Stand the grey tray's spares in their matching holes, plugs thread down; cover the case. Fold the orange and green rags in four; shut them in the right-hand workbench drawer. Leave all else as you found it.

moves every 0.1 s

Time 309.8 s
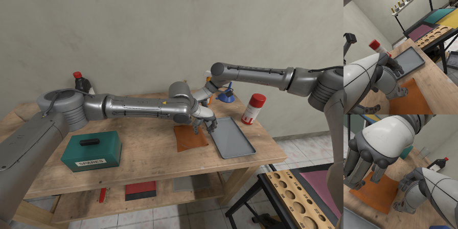C542 R530623385498600499402497478041t514522634i526579636m507580635r489543571e611552330 L536623358503600501402503478042t514478634i525420635m507420636r489456572e426566327 E492542

hold
hold
R498498498
L498499499
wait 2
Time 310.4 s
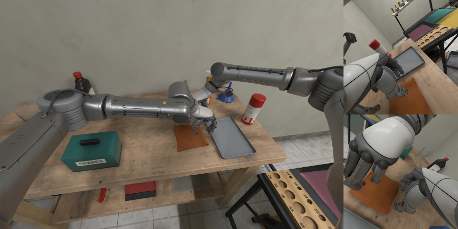C542 R530623385498600499402497478042t514522634i526579636m507580635r489543571e611552331 L536623358503600501402503478042t514478634i525420635m507420636r489456572e426566327 E492542

R499499499
Rt500499500i500501500 L499499498t500501500m500499500
Rt499496500i500504500m500504500 L493496498t499504500i500496500m500496500
Ri500504500 L484493498500499500500
L474489497500498501500
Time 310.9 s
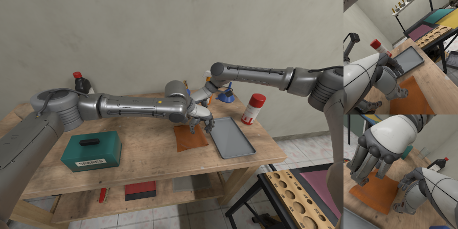C542 R530623385497600499402497478048t513519634i526583636m507583635r489543571e610552331 L532621357502600501403502477048t513481634i525417636m507417636r489456572e422566327 E492542

Rt500498500 L467487497500497501500
L465485497499496500500t500501500
R498499498 L464485497499496501500
R495497499501501500500 L464485497500497501500
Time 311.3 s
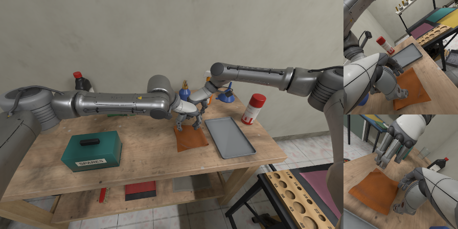C542 R530623385498600499402497479050t513518634i526583636m507584635r489543571e611552331 L517615357501600501404501472050t513482634i525416635m507416636r489456572e409562323 E492542

R490496499501503500500 L465485497500497501500
R483494498500505499500 L464485498499497501500
R478492498500507499500 L464486499499496501500e472484487
R476492499500508499500 L463487499499495501500e473485486
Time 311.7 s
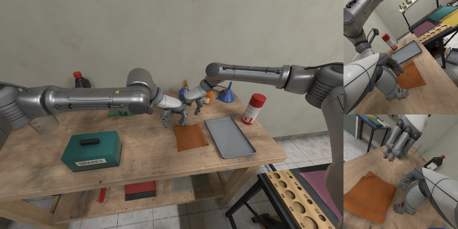C542 R522620385499600500401498487050t513518634i526584636m507584635r489543571e609550332 L501609356501600500406501466050t513482634i525416635m507416636r489456572e396556318 E492542

R476492499500508499500 L463488500500495501500
R476492499501508500500 L463489503500495500500
R475493499501508500500e485491508 L463491504499494500500
R476494500500508500500 L463492505499493501500
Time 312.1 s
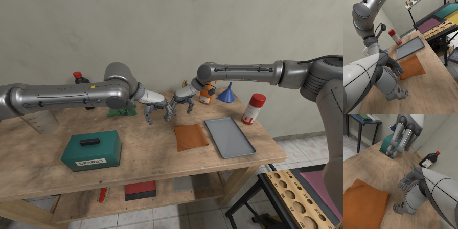C542 R512617386499600500400499499050t513518634i526584636m507584635r489543571e604546335 L485604358501600500409500458050t513482634i525416635m507416636r489456572e384552310 E492542

R476494501500508500500 L463493505500493501500
R476495500501509500500 L463494506500493500500
R476497500501510499500 L463494507500493500500
R476497501500510500500 L463494507500493501500
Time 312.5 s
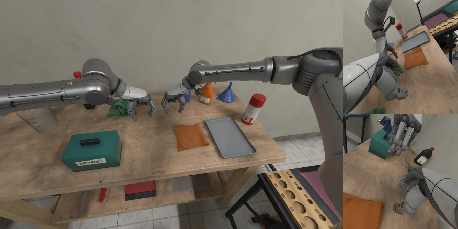C542 R502616386500600500401501513050t513518634i526584636m507584635r489543571e598542337 L469602361500600500414500449050t513482634i525416635m507416636r489456572e374550301 E492542

R476498502500509500500 L463494507500493501500
R477499503501509500500 L463494507500493500500e486492483
R477499503501510500500e480495507 L464494507500492500500e486492483
R477499502501510501500e479495507 L464494507500492501500e487493484
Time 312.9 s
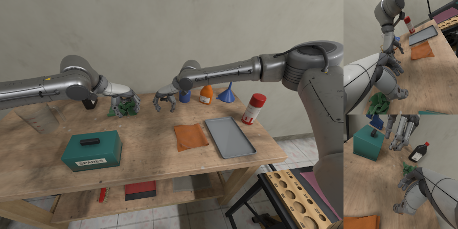C542 R491616388501600500404501528050t513518634i526584636m507584635r489543571e590540340 L453600365500600500421500439050t513482634i525416635m507416636r489456572e367547292 E492542

R478500504501510501500 L464494506500493501500
R478501505501509500500 L464494507500493500500
R477501506500509500500 L464494508500492500500
R478501508500509500500 L464495507500492500500
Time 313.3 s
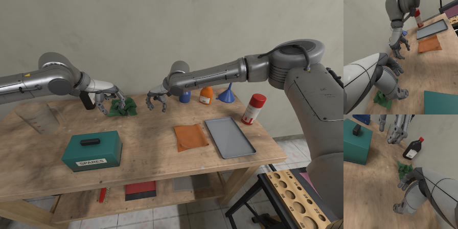C542 R481617391501600499409501541050t513518634i526584636m507584635r489543571e581540343 L437598368501600500428500431050t513482634i525416635m507416636r489456572e362544285 E492542

R479502509501508501500 L464497508500492501500
R480502510501508501500 L464499508500492501500
R481502510501507500500 L465502509500492501500
R481502511501507500500e473507505 L466505511501492500500
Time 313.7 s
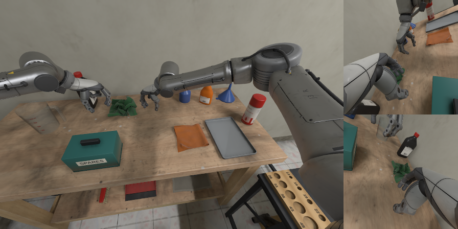C542 R472618396501600500414501551050t513518634i526584636m507584635r489543571e572543345 L421599372500600499437500422050t513482634i525416635m507416636r489456572e358544279 E492542

R481503511501507500500e473507504 L468508512501492500500
R483503510501506501500e476507503 L471509510500492501500
R487502508500505501500 L477508508500493501500
R491500506500504500500 L484506506500495501500
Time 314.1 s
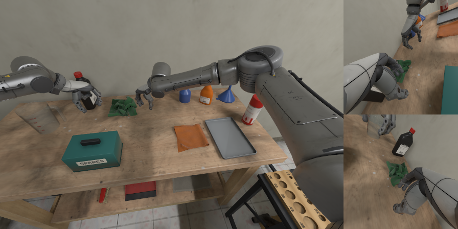C542 R465620400500600499419501558050t513518634i526584636m507584635r489543571e563545346 L409603377500600500446500416050t513482634i525416635m507416636r489456572e357546276 E492542

R494500503501503500500 L489504503500496500500
R497500501 L495502501
hold
hold
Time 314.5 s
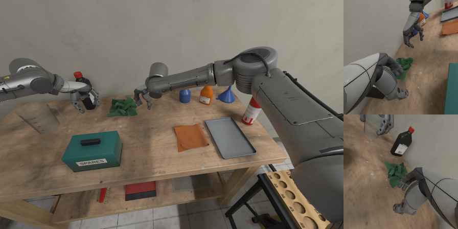C542 R463620401500600500420500560050t513518634i526584636m507584635r489543571e560546346 L406604378501600499448500415050t513482634i525416635m507416636r489456572e357546276 E492542

hold
hold
hold
R503499499 L503498499
L503498500
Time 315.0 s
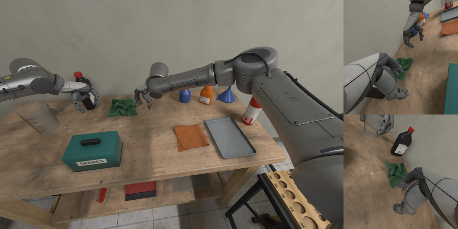C542 R464620402500600500420500560050t513518634i526584636m507584635r489543571e561546346 L407604378501600499448500415050t513482634i525416635m507416636r489456572e357546276 E492542

hold
hold
hold
R497501501501499500500
R492504504501497500500
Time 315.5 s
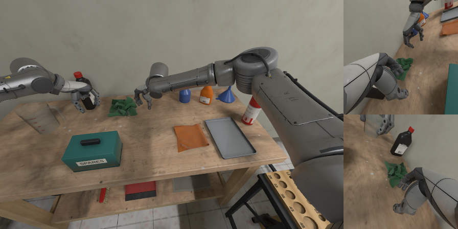C542 R463621402500600501419500559050t513518634i526584636m507584635r489543571e560546346 L407604378500600499448500415050t513482634i525416635m507416636r489456572e357546276 E492542

R485507508502496499500
R480509511503495499500
R479509512504495499500
R479510512505495499500
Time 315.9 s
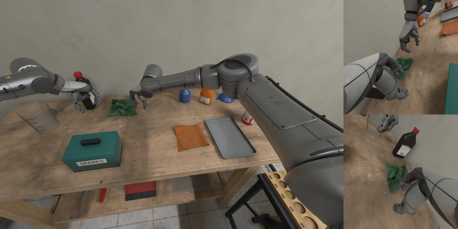C542 R455625407502600504415499553050t513518634i526584636m507584635r489543571e549551346 L407604378500600499448500415050t513482634i525416635m507416636r489456572e357546276 E492542

R480511512504495499500
R481512512504495499500
R484516509504496500500
R488520506503498500500
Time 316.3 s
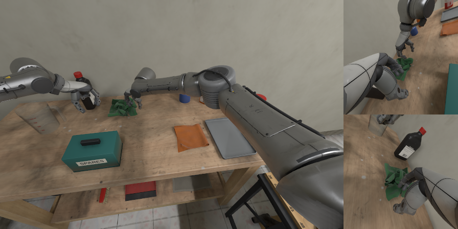C542 R446631413503600509412498547050t513518634i526584636m507584635r489543571e535559343 L407604378500600499448500415050t513482634i525416635m507416636r489456572e357546276 E492542

R493522503
R497519501
R500517499
R500513498
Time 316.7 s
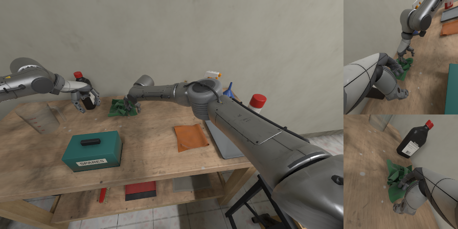C542 R444640414503599510411498546050t513518634i526584636m507584635r489543571e528567340 L407604378500600499448500415050t513482634i525416635m507416636r489456572e358546276 E492542

R501509498
R501507498
hold
hold
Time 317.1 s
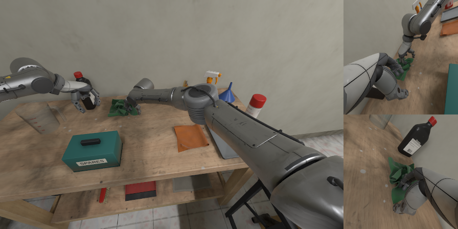C542 R443643415503599510411498546050t513517634i526584636m507584635r489543571e526569339 L407604378500600500448500415050t513482634i525416635m507416636r489456572e357546277 E492542

hold
Ri500501500
Rt501503500i500497500m500497500
Rt500505500i500498500m500498500
Rt501511499i500494500m500495499r500501498
Rt501518497i499491499m500493498r500500497
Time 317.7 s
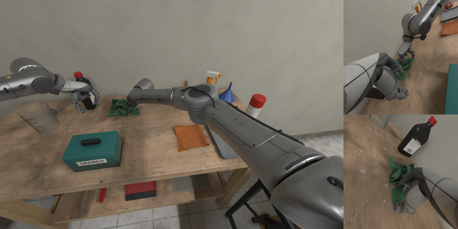C542 R443643415503599510411498546045t514520634i526582636m507581635r489543571e526569339 L407604378500600499448500415050t513482634i525416635m507416636r489456572e357546277 E492542

Rt501518497i499491499m500492498r500500497
R502500497500499500500t501514497i499490498m500492498r500500497
Rt500509498i500492498m500493499r500500497
Rt499506499i500493499m500494500r500500497
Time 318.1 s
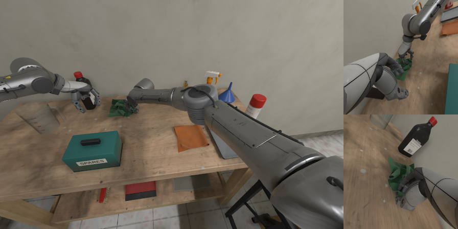C542 R443643415502599510411497546014t517540631i525570634m507570633r489543567e526570339 L407604378500600499448500415050t513482634i525416635m507416636r489456572e358546276 E492542

Rt499504500i500495500m500496500r500500497
Rt499504500i500495500m500496500r500501497
Rt499505499i500495499m499496499r500501497
Rt499505498i500495499m499495499r500501497
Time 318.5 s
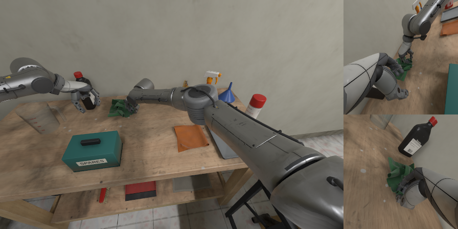C542 R443644415503599510411498546004t518544630i525565633m506565633r489544563e526570339 L407604378500600499448500415050t513482634i525416635m507416636r489456572e357546276 E492542

Rt499505499i500496500m500496500
Rt499503499m500497500r500501498
Rt499503500i499497500m500498500
Rt499504499i499496499m500497499r500502499
Rt499504499
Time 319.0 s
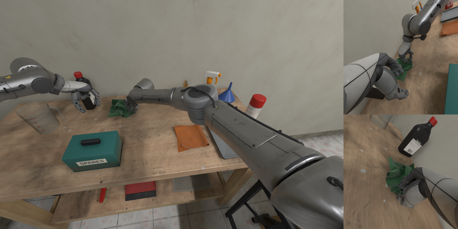C542 R443643415503599510411498546000t518547631i525562634m507561633r489547560e526570339 L407604378500600499448500415050t513482634i525416635m507416636r489456572e357546276 E492542

R502499497t499505499i500495499m500497500
Rt499505499
Rt499505499m500496500
Rt500506498i499494499m500496499
Rt500507497i499494498m500495498
R503496496t500508497i499493498
R506493494t500508497e507492504
